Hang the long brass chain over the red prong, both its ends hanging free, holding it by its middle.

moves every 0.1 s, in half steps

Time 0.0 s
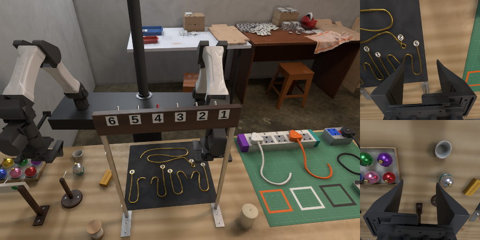C539 R376661395500600499600501502075 L526661397500600499600500501075

L500500500500500500497
L494500502500496500500
L486502505500488500495
L477502509500478500500
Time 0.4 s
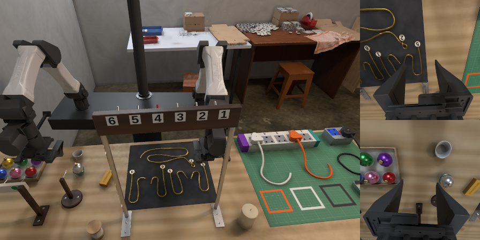C539 R376661395499600499600501502075 L525661398500600500600500506067

L467500512500468500493
L461500516500462500500
L457502520500458500494
L455502521498456500500
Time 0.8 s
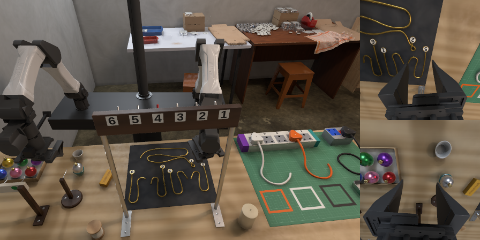C539 R376661395499600499600501502075 L517661401500600500595500530054

L455502521498454500494
L455502519498456500500
L453502517500456500494
L455504517500456500500
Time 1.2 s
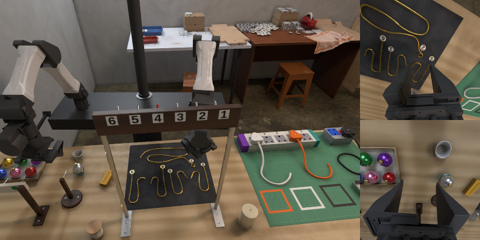C539 R376661395499600499600501502075 L509662405500600500583500556042

L457506518500456500495
L457510518498456500500
L455516517498454500497
L455520517500454500500
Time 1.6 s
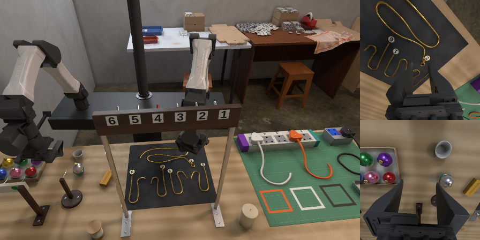C539 R376661395499600499600501502075 L500664408500600500564500577034

L453524519500454500497
L453526519500456500500
L453528519498456500497
L455528517498458500500
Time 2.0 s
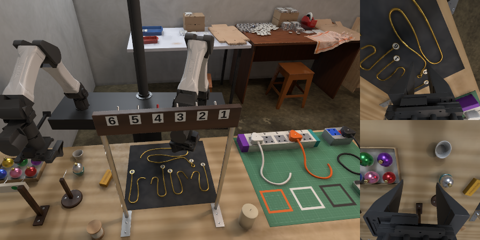C539 R376661395499600499600501502075 L492669412500600500539500592028

L459528516500460500500
L469526512500468500500
L479520509500476498500
L488512507500484498500
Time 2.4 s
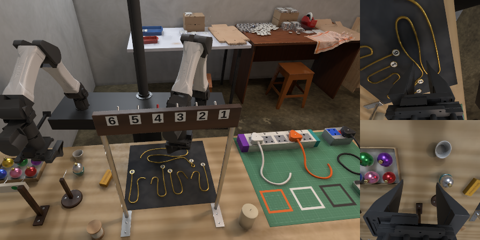C539 R376661395499600499600501502075 L486673414500600500521500598028

hold
hold
hold
L496516502
L490528503
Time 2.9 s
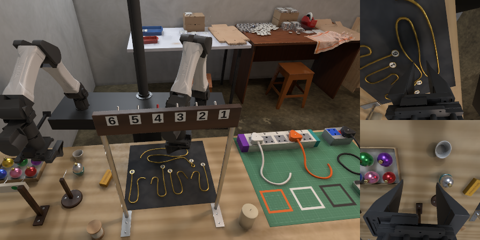C539 R376661395499600499600501502075 L485674415500600500519500598028

L492536504
L494534504
L498532502
L500528502
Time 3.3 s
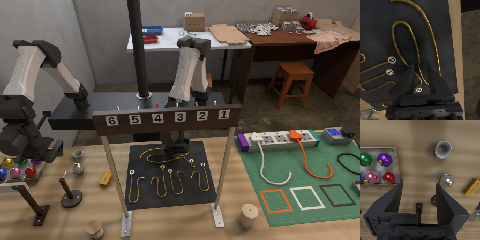C539 R376661395499600499600501502075 L484681416500600500519500598028

L500520500
L500510500
L500506500500500500495
hold
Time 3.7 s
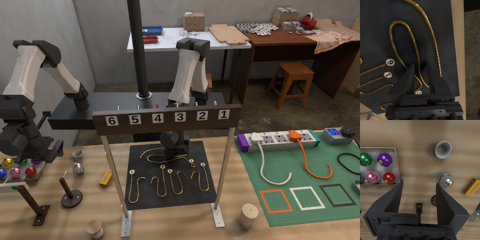C539 R376661395499600499600501502075 L484682415500600500519500598023

L502504502500500500495
hold
L502504506502500498495
hold
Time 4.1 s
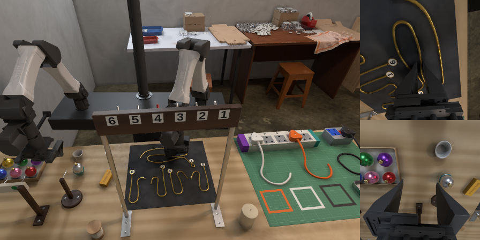C539 R376661395499600499600501502075 L484682415499600499519501598014

L504504508502500498496
hold
L504504508504500498497
hold
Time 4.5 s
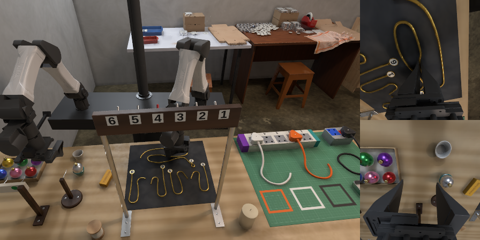C539 R376661395499600499600501502075 L483682415499600498519502598004

L503504510504502498497
hold
hold
hold
L503488510
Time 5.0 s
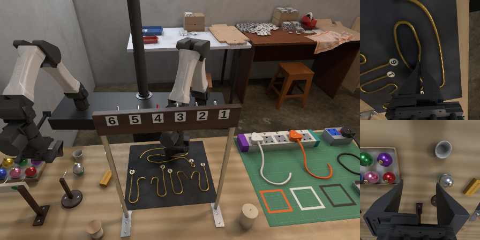C539 R376661395499600499600501502075 L483682414499600498519502598003

L501468510502502498505
L500440504496500498500
L496418498486500499500
L494400496476498499500
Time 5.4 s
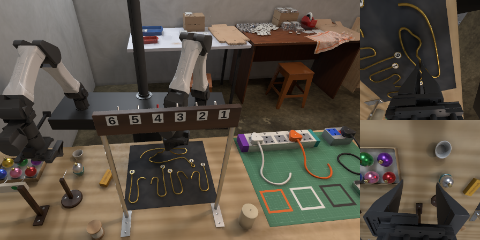C539 R376661395499600499600501502075 L483671415500600493519507598003

L496388496468498498500
L500380494462498496500
L504376492460498496500
L504372492460498496500
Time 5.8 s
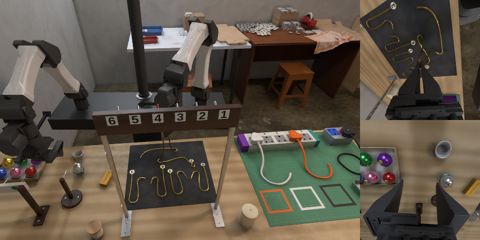C539 R376661395499600499600501502075 L483648413502595469518530594003

L502370494460500496500
L504372494460500494500
L504374492460500494500
L505370490460500492500
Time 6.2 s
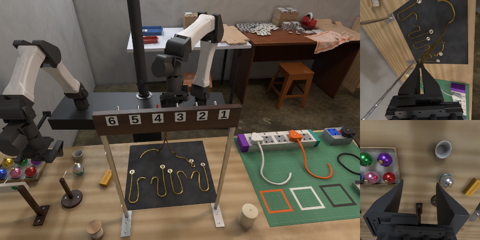C539 R376661395499600499600501502075 L483625412505584446520552583003

L502370492460500492500
L502372494460498494500
L504372494458496494500
L504372492458496496500
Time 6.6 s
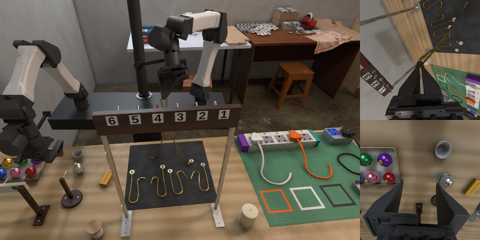C539 R376661395499600499600501502075 L484601410510567426522571567003

L505374488460494496500
L505386478462492500500
L506402466464490502500
L503426456470490506500
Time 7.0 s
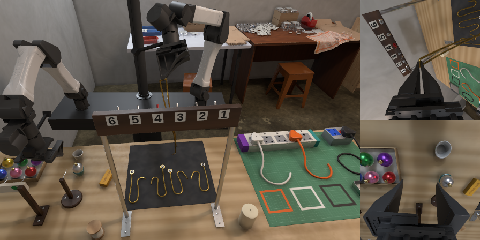C539 R376661395499600499600501502075 L485581406514548413519584550003

L499442452473490508500
L497458448477490511500
L497466442477490513500
L498476436479490515500
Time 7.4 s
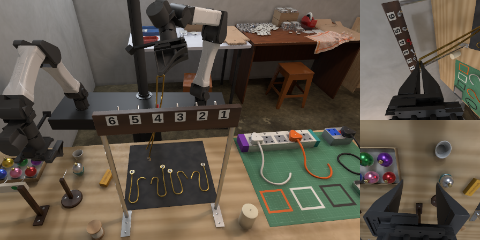C539 R376661395499600499600501502075 L484574396516537408510592538003

L498482432481490517500
L498486432483490517500
L498488434483490517500
L499492444485492513500
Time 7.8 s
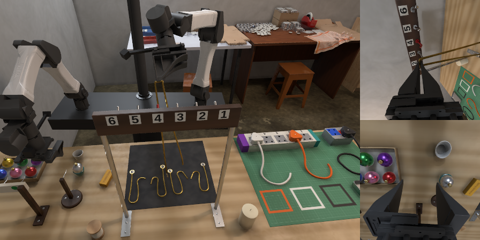C539 R376661395499600499600501502075 L484572384519529406499596529003

L500494458489494511500
L499496474
hold
hold
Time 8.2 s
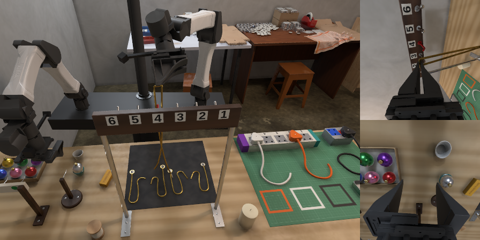C539 R376661395499600499600501502075 L484572380520527406496596527003

hold
hold
hold
hold
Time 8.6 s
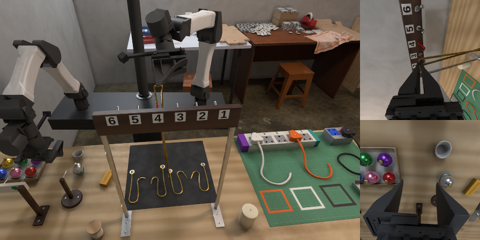C539 R376661395499600499600501502075 L484572380520527406496596527003

hold
hold
hold
hold
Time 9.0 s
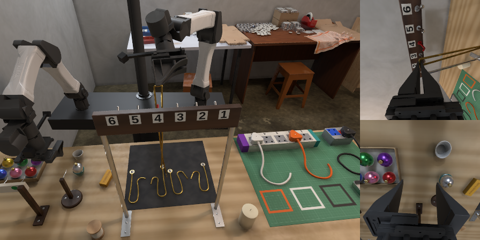C539 R376661395499600499600501502075 L484572380520527406496596527003

hold
hold
hold
hold
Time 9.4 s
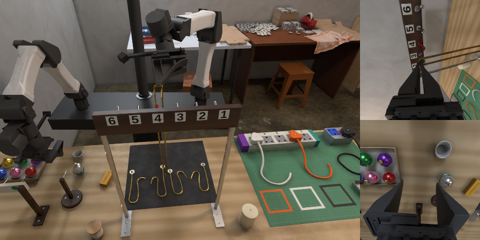C539 R376661395499600499600501502075 L484572380520527406496596527003

hold
hold
hold
hold
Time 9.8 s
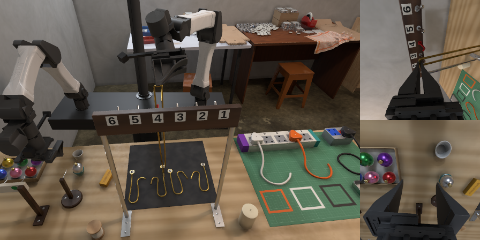C539 R376661395499600499600501502075 L484572380520527406496596527003

hold
hold
hold
hold
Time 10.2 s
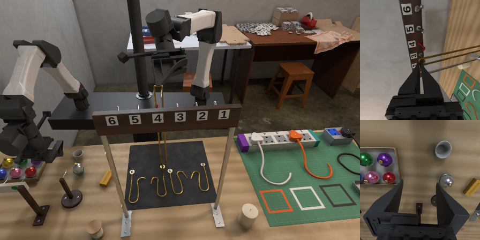C539 R376661395499600499600501502075 L484572380520527406496596527003

hold
hold
hold
hold
